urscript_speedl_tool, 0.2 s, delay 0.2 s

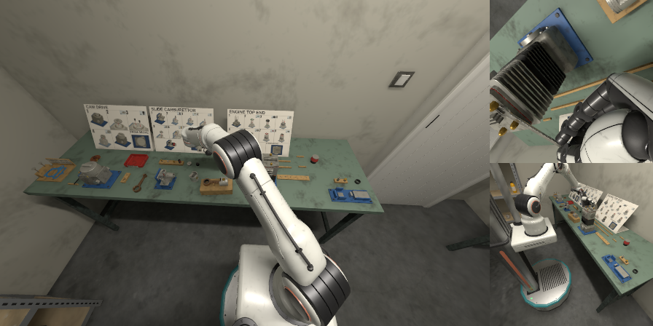R 23 600 627, 96 -7 29, 6 100 3, 0, tips 21 56 177, 33 73 178, 8 73 178, -14 61 80, -30 59 73. Base. Head 3 49. Camera 1632, 0 76 65, 100 0 0

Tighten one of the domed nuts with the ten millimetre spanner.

speedl(in_tool([-0.023, -0.014, -0.085, 0.01, -0.66, 0.04]), a=5)
rq_move(255)
set_thumb([0.004, -0.006, -0.001])
set_index([0.000, 0.000, 0.000])
set_middle([0.000, 0.000, 0.000])
set_ring([0.000, -0.005, 0.008])
set_little([-0.002, 0.000, 0.005])
set_base([0.000, 0.000, 0.00])
set_head([0.00, 0.00])
